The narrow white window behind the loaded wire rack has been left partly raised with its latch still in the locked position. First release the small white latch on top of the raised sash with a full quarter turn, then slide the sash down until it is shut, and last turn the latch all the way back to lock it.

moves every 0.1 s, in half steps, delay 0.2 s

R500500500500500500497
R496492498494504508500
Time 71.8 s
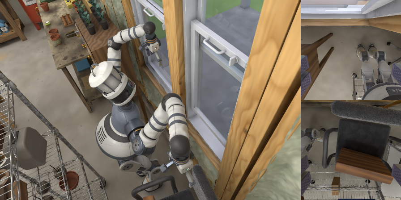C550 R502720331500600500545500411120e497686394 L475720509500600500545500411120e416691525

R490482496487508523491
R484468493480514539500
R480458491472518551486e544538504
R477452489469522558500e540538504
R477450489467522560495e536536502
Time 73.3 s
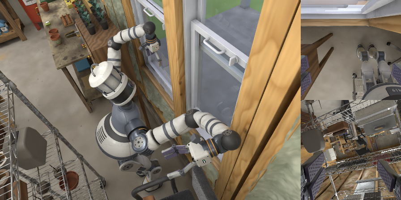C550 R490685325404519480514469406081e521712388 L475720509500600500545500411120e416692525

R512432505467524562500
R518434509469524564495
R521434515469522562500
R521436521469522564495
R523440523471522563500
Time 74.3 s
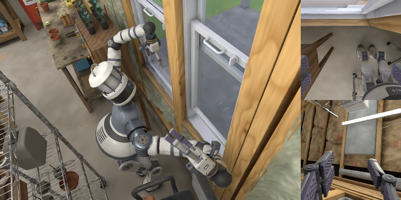C550 R499653332441426533530442424052e528742363 L475720509500600500545500411120e416692525

R526446535473522563500
R527458529477524565497
R529470531479524567500
R530478537481524567500
R535482552481524567500e389474391
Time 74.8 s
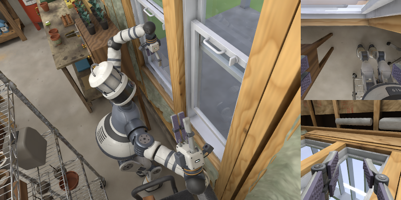C550 R506639340494418557548447430040e517748337 L475720509500600500545500411120e416692525

R541486570481524565500e381450406
R548488582481522565500e388422429
R554492582485524567500e404402459
R554494582487526567500e415384482
R557498593489526567500e434370511
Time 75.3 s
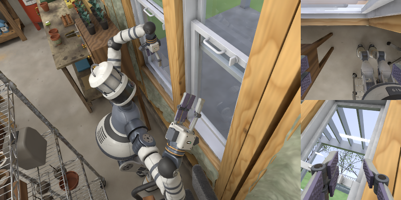C550 R517635356549442565559467426040e491739312 L475720509500600500545500411120e416692525

R553500596491528565500e450364534
R553506604493528564500e467362560
R545508594497526554500e477380569
R534512574498522540500
R520510545499514524500
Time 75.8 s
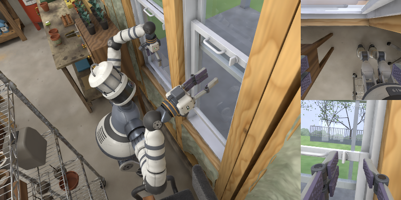C550 R531635379584486552552493415040e476706317 L475720509500600500545500411120e416691525

R507504520
hold
R500500500500500500500
hold
hold
R523506513
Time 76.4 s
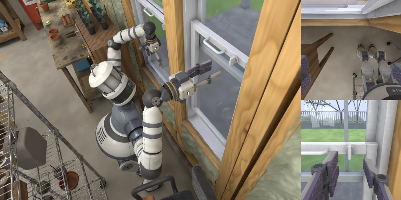C550 R535637387590500545545500410040e473693326 L475720509500600500545500411120e416691525

R547510528500498500500
R568510539
R570506539e541492528
R555502529e537494524
R541500520500500500460
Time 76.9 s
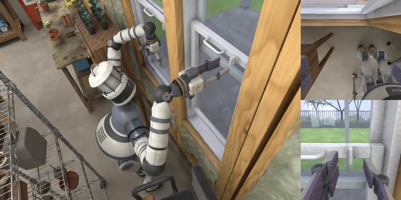C550 R545638393589501545545500411040e476692329 L475720509500600500545500411120e416691525

R523498511
R510500508
R504500502
hold
hold
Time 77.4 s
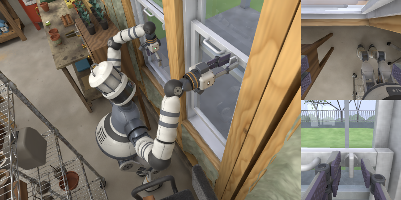C550 R552638397589501545545500411023e482691333 L475720509500600500545500411120e416691525

hold
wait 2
R500500500539500518500
R500500500578500538500
R500500500600500549500
R500500500603500551500
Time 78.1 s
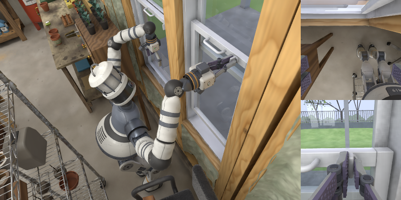C550 R553638397589500545545510411008e482691333 L475720509500600500545500411120e416691525

R500500500603500551500
R500500500603500551500e506502500
R500500500601500551500
R500500500590500546500
R500500500559500529500
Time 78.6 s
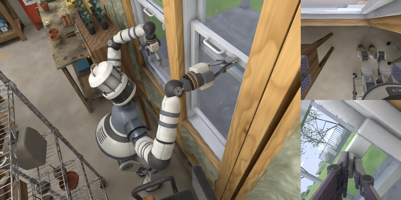C550 R553638397589500545520589460008e482691333 L475720509500600500545500411120e416691525

R500500500525500513500
hold
hold
R500500500504500502528
hold
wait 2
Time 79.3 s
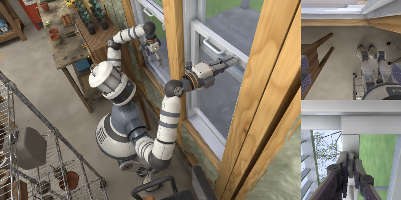C550 R553638397589500545500600501008e482691333 L475720509500600500545500411120e416691525

hold
hold
R498500504
R485500519498500498500
R472500539496500498500
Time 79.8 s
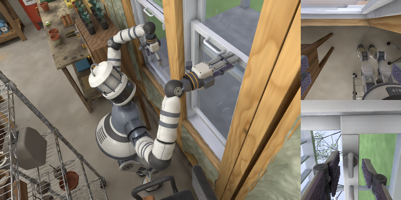C550 R553638397589500545499600502036e482691333 L475720509500600500545500411120e416691525

R465500556496500498500e493482522
R465500564
R469502570
R471498567500498500464e502476534
R478500551e509484528
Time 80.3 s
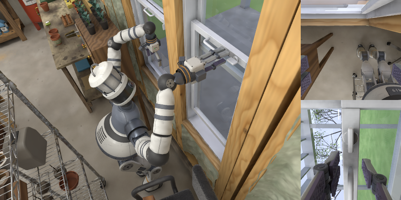C550 R546639407589500545500600500036e480687337 L475720509500600500545500411120e416692525

R489500529
R499502512500500500500
R500500502
hold
hold
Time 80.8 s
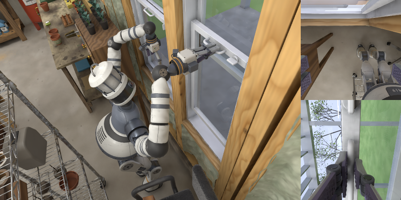C550 R542638418589500545500600500009e480683343 L475720509500600500545500411120e416691525

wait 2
R500520502
R500542502
R500574502
R500590502
R500600502
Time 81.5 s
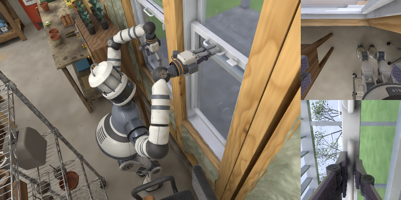C550 R542641418589499545501600501009e481685340 L475720509500600500545500411120e416691525

R500598502
R500584502
R500568502
R500552502
R500540502
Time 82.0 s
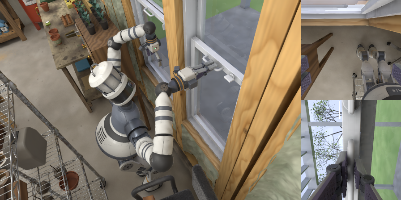C550 R542662418589498545502600501009e483693332 L475720509500600500545500411120e416691525

R500516502
hold
R500516502
hold
hold
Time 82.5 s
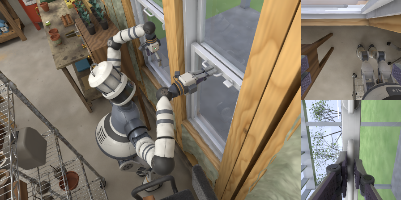C550 R542668418589499545501600501009e485695330 L475720509500600500545500411120e416691525

R500510502498498502519
R500504502498498502527
hold
hold
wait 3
R502500496
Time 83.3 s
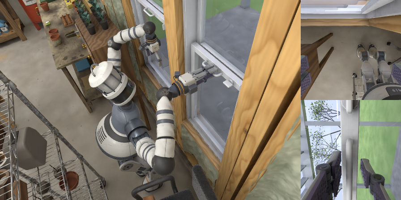C550 R542669418589499545501600500037e485695330 L475720509500600500545500411120e416691525

R509500478
R516498455
R523498439
R529500433
R537502434
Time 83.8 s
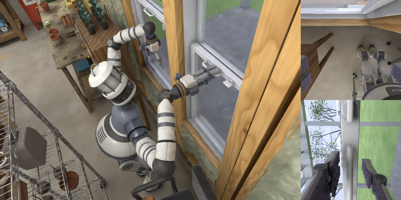C550 R543669414589500546500600500036e485698327 L475720509500600500545500411120e416691525

R539502440500502502464
R532500456
R519500475
R508500490
hold
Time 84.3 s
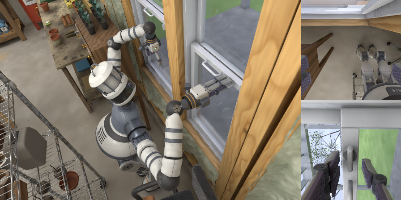C550 R552669398589500546500600500034e488710320 L475720509500600500545500411120e416691525

hold
hold
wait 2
R500502498461500480500
R500502498422500460500e504504502
R500502498399500449500
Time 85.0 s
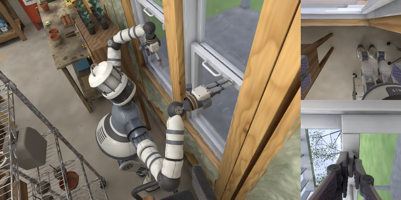C550 R552668397589500546500600500008e488710320 L475720509500600500545500411120e416691525

R500500498397502449500
R500500498397502447500
R500500498397500447500
R500500500399500449500
R500500500410500452500e506502502
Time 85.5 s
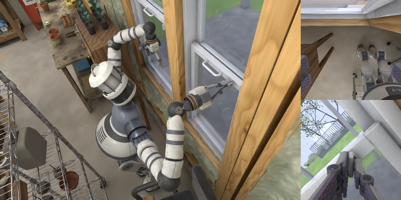C550 R552669397589500546536562430008e488711320 L475720509500600500545500411120e416692525

R500498500440500469500
R500498500475500485500
hold
hold
hold
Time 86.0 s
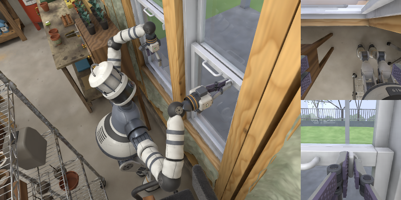C550 R553669397589501546546500411008e488711320 L475720509500600500545500411120e416691525

hold
hold
hold
hold
R500498502496500496528
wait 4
R500502500
hold
hold
R486500493502500502513
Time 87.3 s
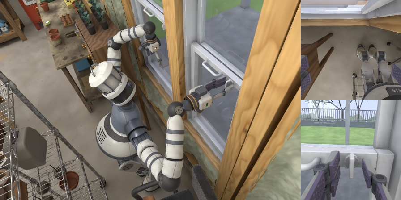C550 R552668397589500546546497411036e488711320 L475720509500600500545500411120e416691525

R463498482504500502500
R434498467506500502522
R416500456
R414500456500500502510
R428500463
